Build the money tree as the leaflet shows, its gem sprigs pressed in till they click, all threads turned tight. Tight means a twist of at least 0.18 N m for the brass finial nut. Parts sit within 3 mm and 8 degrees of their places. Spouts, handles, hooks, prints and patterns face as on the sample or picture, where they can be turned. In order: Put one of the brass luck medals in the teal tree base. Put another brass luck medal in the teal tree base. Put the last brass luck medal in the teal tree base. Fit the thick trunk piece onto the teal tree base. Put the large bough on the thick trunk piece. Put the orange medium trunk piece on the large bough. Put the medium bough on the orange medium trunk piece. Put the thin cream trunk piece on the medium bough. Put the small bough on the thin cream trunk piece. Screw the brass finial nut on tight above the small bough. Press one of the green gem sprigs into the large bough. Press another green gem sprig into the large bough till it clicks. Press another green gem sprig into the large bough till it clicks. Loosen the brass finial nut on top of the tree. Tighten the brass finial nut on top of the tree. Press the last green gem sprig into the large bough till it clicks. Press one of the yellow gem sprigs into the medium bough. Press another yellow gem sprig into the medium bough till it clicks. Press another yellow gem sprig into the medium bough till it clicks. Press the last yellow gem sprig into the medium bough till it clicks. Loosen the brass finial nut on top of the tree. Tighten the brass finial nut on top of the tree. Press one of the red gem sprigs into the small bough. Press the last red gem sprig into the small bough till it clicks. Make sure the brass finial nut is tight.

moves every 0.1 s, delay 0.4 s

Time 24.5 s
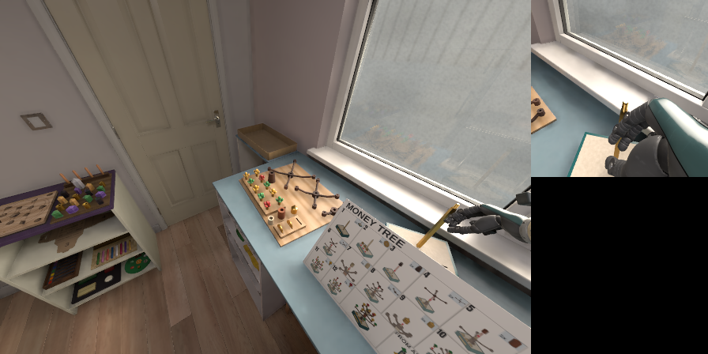C538 R632605327459586532557497582013t516533624i524561626m506561625r490540566l479539559e622567210 E519538

R487463503499503498500i500508500
R482455504498503498500t500495500
R476452506498504498500
R471454508498504498500
R464459510498504498500
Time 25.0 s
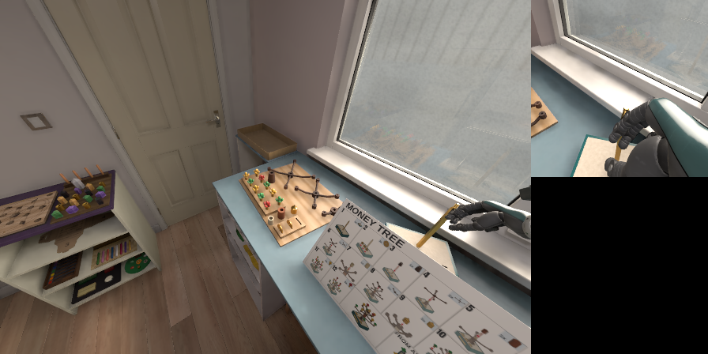C538 R631601328460586532558497581021t515529624i524565626m506565625r490540566l479539559e622567210 E519538

R459465512498504498500e500489526
R454474513498504498500
R450481513498504498500
R447490513497504498500
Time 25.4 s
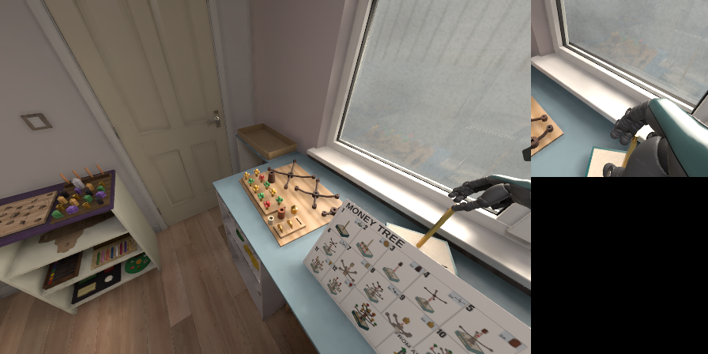C538 R622581330464588532563497578030t515524624i524569626m506569625r490540566l479539559e622564215 E519538

R447495514497504498500
R447502514498504498500
R447506514498504498500e488495537
R447510513498504498500e486494537
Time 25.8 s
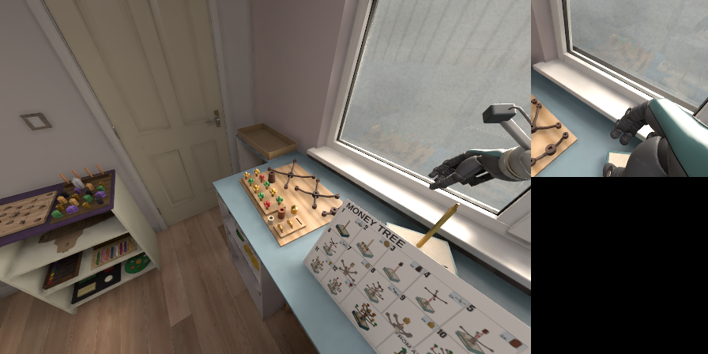C538 R603569336469590531568498574030t515524624i524569626m506570625r490540566l479539559e621560228 E519538

R448512513498505498500
R449515513498505498500
R449519512498504498500
R451520512498504498500
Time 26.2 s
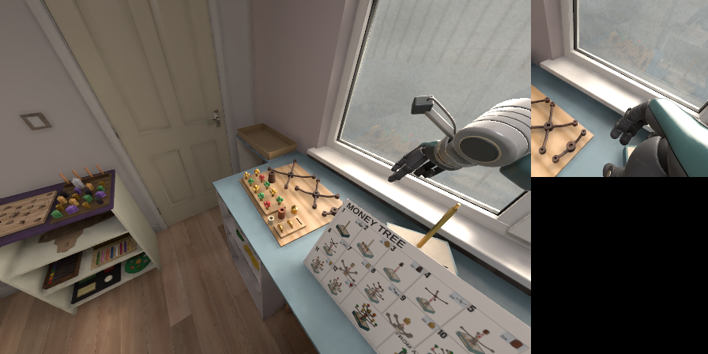C538 R581570342474592530572498569030t515524624i524569626m506570625r490540566l479539559e617557244 E519538

R452522512498504498500e470503538
R453525512498504498500e469502535
R455528511498504497500
R457531510498504497500
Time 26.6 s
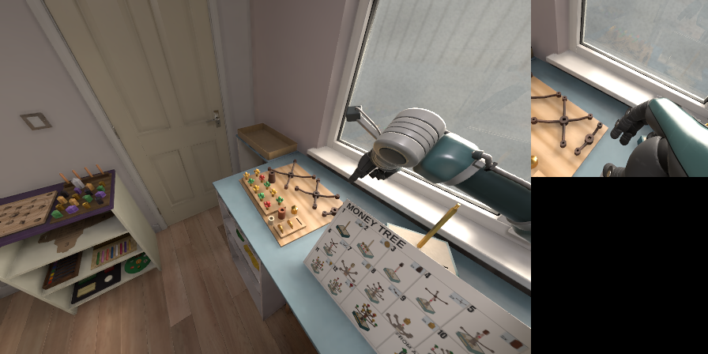C538 R560577347478593528577498564030t515524624i524569626m506570625r490540566l479539559e608557262 E519538

R459534509498504498500
R463537508498504498500
R467541508498504498500e468517519
R470544507499504498500
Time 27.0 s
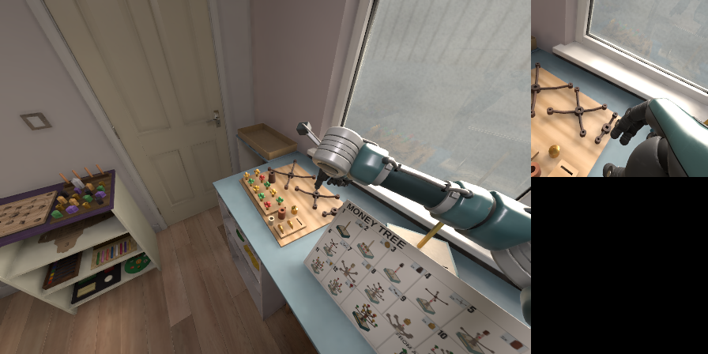C538 R541588353483595526581498559030t515524624i524569626m506570625r490540566l479539559e595559278 E519538

R474545505499503498500
R479548504498503499500
R483550503498504499500e477524505
R488551502499503498500e479523503
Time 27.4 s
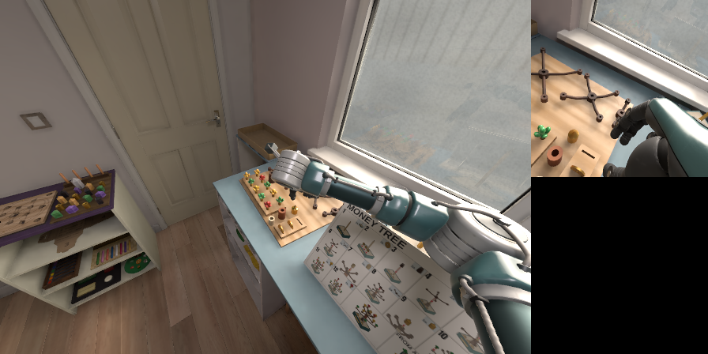C538 R525605357488596524584497554030t515524624i524569626m506570625r490540566l479539559e580566288 E519538

R492548501499503498500e481523501
R495539500e485520500
R497528499500501499500
R499514499
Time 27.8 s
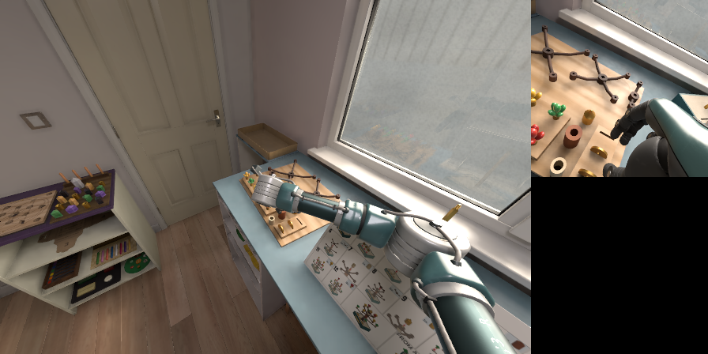C538 R516626360491597522587497549030t515524624i524569626m506570625r490540566l479539559e568577292 E519538

hold
R500499499
hold
hold
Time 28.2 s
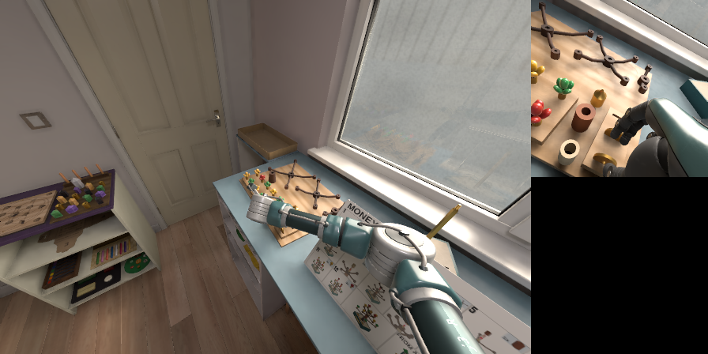C538 R514642360494598521588496546030t515524624i524569626m506570625r490540566l479539559e563585292 E519538

hold
hold
R500500499
hold
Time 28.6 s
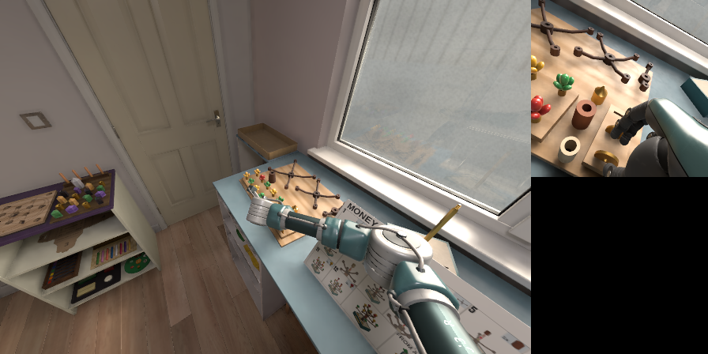C538 R514644360494598521589495546030t515524624i524569626m506570625r490540566l479539559e562586292 E519538

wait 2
Re499492503
Re498479507
Re496469509
Re494465509
R499498500e491466508
Re488468507
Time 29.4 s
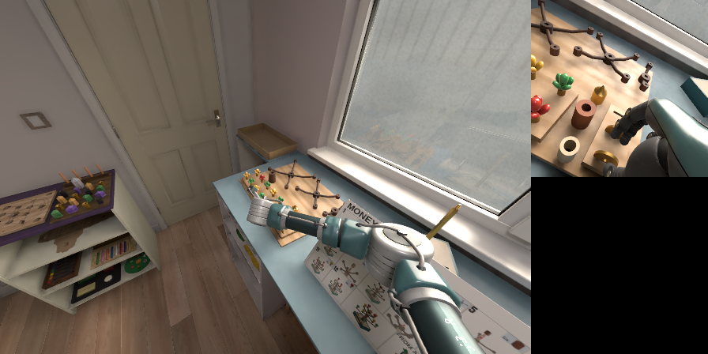C538 R514644360494598521588495546030t515524624i524569626m506570625r490540566l479539559e562585293 E519538

Re485467506
R500499499e487473505
Re493486502
hold
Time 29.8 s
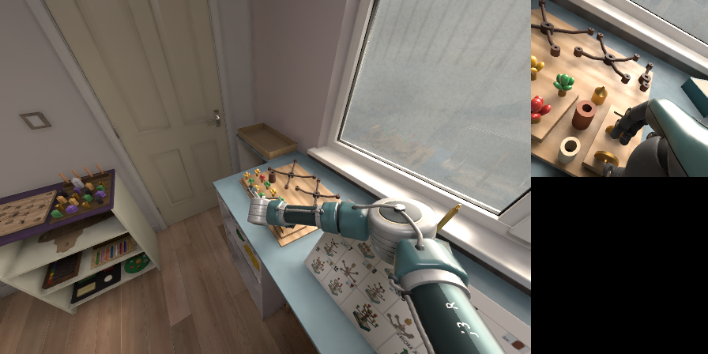C538 R514644360494598521588495546030t515524624i524569626m506570625r490540566l479539559e560570296 E519538

hold
hold
hold
R499503499t500506500i500494500m500495500
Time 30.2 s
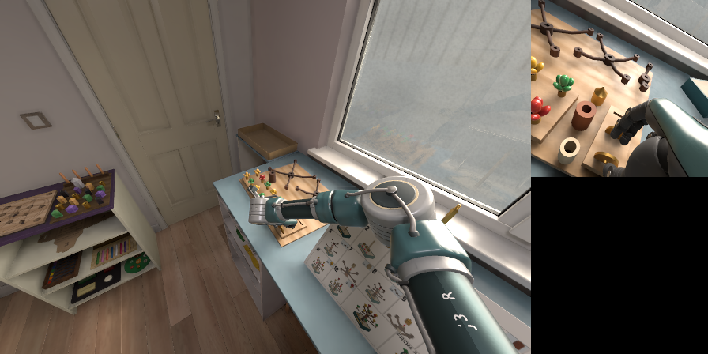C538 R514645360494598521589495546030t515524624i524569626m506570625r490540566l479539559e555560298 E519538

R499507499500500501500e501511500
R499511499i500494500m500495500e503515499
R500511499t500504500i500493500m500495500e503518499
R500509499t500504500i500494500m500495500e502516499
R500506499t500504500i500493500m500495500e501511499
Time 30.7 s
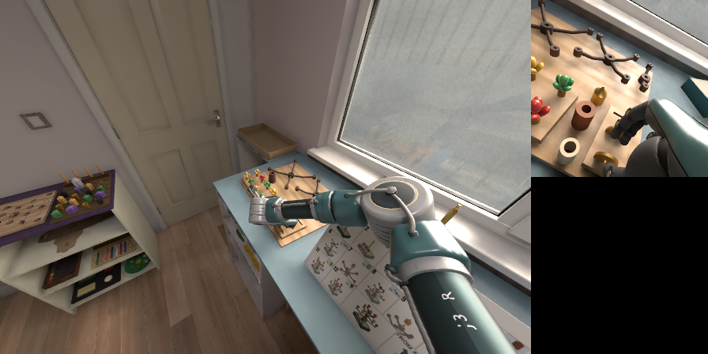C538 R514645360494598521589495546030t515524624i524569626m506569625r490540566l479539559e555560298 E519538

R500504499t500504500i500493500m500495500e501509499
R499503499t500504500i500493500m500495500e501510499
Rt500505500i500494499m500495500e502508499
Rt500505500m500495500
